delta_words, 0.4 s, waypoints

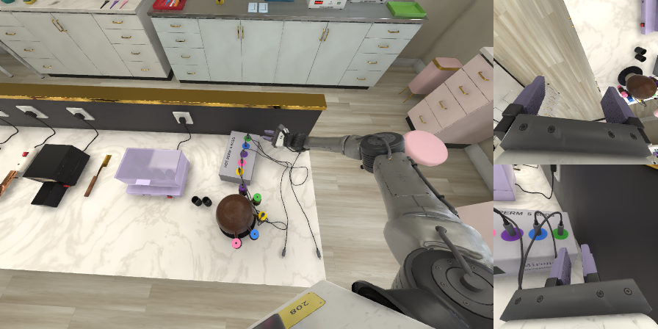R 102 695 508, -85 28 45, 33 -37 87, 21. L -484 341 -142, 0 100 0, 63 0 78, 94. Base. Head -26 64. Camera 821, 0 90 44, 100 0 0

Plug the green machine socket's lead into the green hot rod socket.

R right 50 down 8 near 4 tipaway 12 cw 6 tipright 25 open 1 L right 0 tipaway 0 B500500500
